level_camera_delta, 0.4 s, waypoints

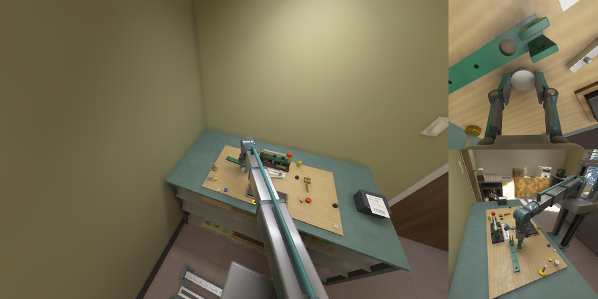R 136 812 666, 0 100 0, 60 0 -80, 37. Base. Camera 844, 0 69 73, 100 0 0

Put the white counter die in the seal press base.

R515463463500525500463 B500500500
